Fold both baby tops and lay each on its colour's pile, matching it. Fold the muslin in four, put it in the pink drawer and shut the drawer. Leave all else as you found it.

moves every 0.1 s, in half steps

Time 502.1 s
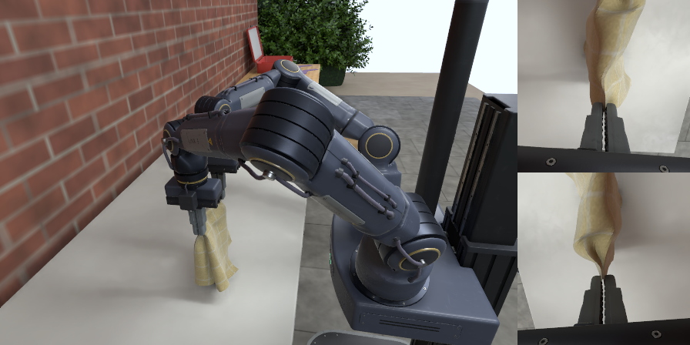C527 R471617441500600494402501520002e518553507 L463617403501600500598499481002e508536344

R502500498488502502500 L504484499
R501502496484500503500 L504478501
R501502494480500504500 L502474502
R501502494476500505500 L502472502
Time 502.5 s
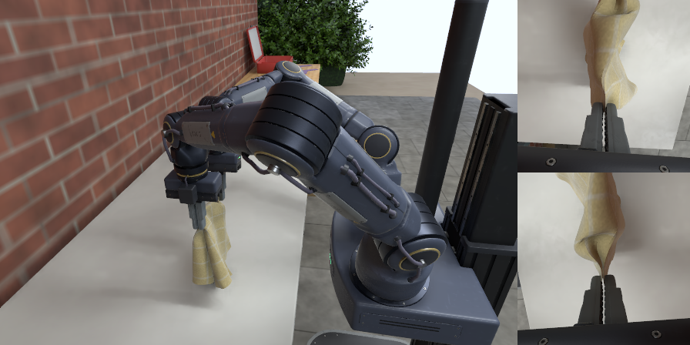C527 R471617440498599484402501520002e520555512 L464613404500600500598500480002e510535344

R501502494476500505500 L502474500500500502500
R501504494476500505500 L502474500
R501504494476500505500 L502474500
R500502492476500505500 L502474500
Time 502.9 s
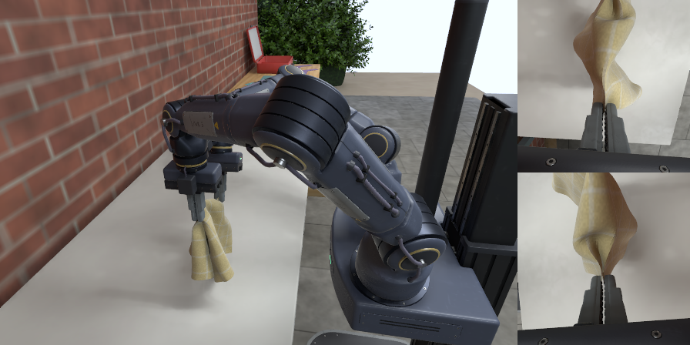C527 R470618439494593465402501520002e523559519 L464607404499600500598501480002e512533344

R500502490476500505500e508534531 L502474500
R502502487476500505500e506538529 L502474500
R499502486476500505500e506538527 L502476500
R499502486476500505500e505536524 L502476500e500502500
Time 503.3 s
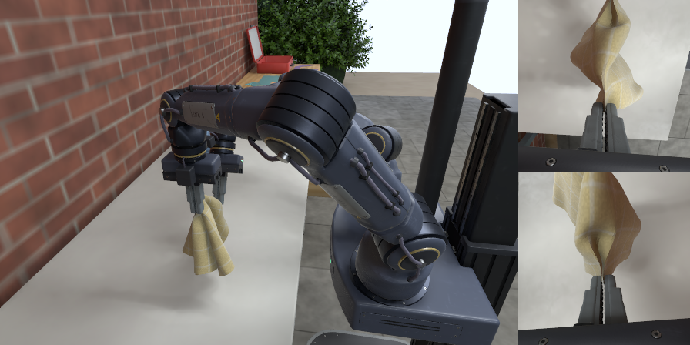C527 R470619436491587451402501520002e524566525 L464602404500600500598501480002e514531344

R499502486476500505500e507538523 L502476500e500502500
R499502486478500504500e504540522 L502476500e500500502
R499500484478500504500 L504476499
R498502480476500503500 L504476499
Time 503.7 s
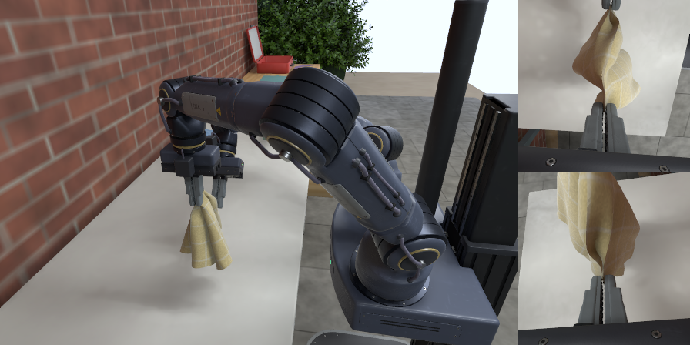C527 R469620432489576436402502519002e526574530 L464597403499600500598501481002e515531344

R498500480476500505500 L502476502
R498500482478500504500 L502480502
R501500484482500504500 L502482500
R501500485486500503500 L502486500
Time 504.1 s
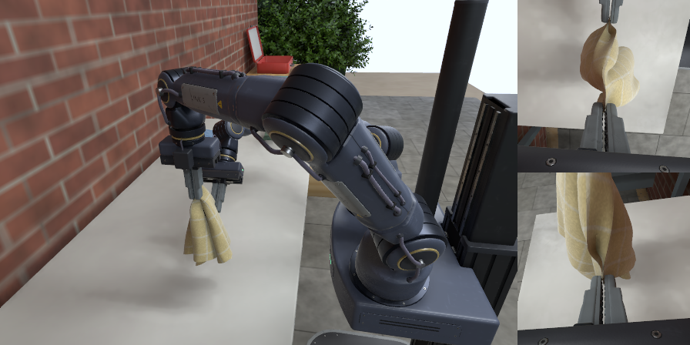C527 R469620429487565426402502519002e526583533 L464593404500600500598501480002e515530344

R500498490490500502500 L502490500
L502494500
hold
hold
